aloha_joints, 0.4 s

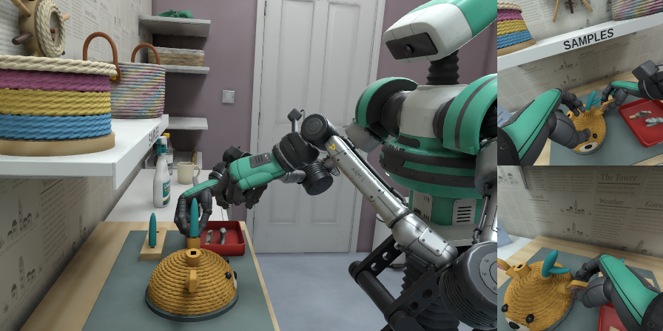R joints 37 24 -35 96 38 -59 48, 574 -26 111, 2 58 -82, 100 0 2, 7, tips 14 35 125, 24 57 125, 6 57 125, -10 43 56, -22 42 51. L joints 37 37 -32 128 32 -81 63, 483 72 216, 14 -41 -90, -99 -7 -13, 33, tips 15 -23 125, 24 -71 126, 6 -71 126, -10 -40 66, -21 -39 59. Torso joints 293. Base. Camera 560 782 443, -13 -97 -21, -99 12 5
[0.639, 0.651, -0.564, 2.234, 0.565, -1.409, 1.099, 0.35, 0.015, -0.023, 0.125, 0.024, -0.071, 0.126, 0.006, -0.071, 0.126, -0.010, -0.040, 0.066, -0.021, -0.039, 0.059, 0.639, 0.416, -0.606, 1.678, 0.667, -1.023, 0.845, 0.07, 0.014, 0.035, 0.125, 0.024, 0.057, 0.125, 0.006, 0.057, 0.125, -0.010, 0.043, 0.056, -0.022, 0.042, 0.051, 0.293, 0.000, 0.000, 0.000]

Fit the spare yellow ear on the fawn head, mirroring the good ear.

[0.639, 0.651, -0.563, 2.234, 0.566, -1.408, 1.099, 0.35, 0.015, -0.023, 0.125, 0.024, -0.071, 0.126, 0.006, -0.072, 0.126, -0.010, -0.040, 0.066, -0.021, -0.039, 0.059, 0.639, 0.414, -0.608, 1.677, 0.665, -1.023, 0.846, 0.14, 0.014, 0.032, 0.125, 0.024, 0.060, 0.126, 0.006, 0.059, 0.125, -0.010, 0.043, 0.055, -0.022, 0.042, 0.051, 0.293, 0.000, 0.000, 0.000]
